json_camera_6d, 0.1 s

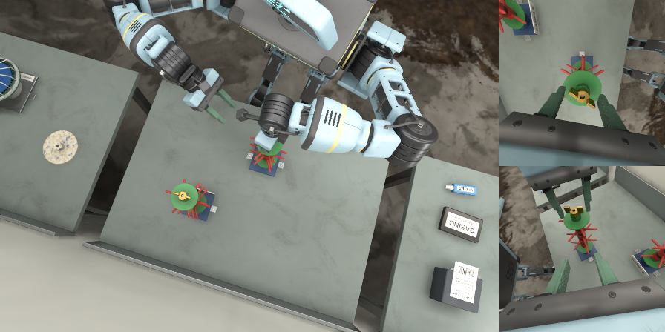R -67 -158 916, 60 51 62, -53 83 -18, 46. L 61 -76 915, 0 21 98, 52 -84 18, 61. Camera 1960, 0 -20 -98
{"right": {"position": [-0.067, -0.158, 0.916], "rotation": [0.603, 0.220, -0.767, -0.527, 0.831, -0.175], "gripper": 0.046}, "left": {"position": [0.061, -0.076, 0.915], "rotation": [-0.855, -0.506, 0.109, 0.518, -0.837, 0.177], "gripper": 0.061}}

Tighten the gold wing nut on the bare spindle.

{"right": {"position": [-0.067, -0.158, 0.916], "rotation": [0.603, 0.220, -0.767, -0.527, 0.831, -0.176], "gripper": 0.046}, "left": {"position": [0.061, -0.076, 0.915], "rotation": [-0.981, -0.190, 0.043, 0.194, -0.960, 0.202], "gripper": 0.021}}
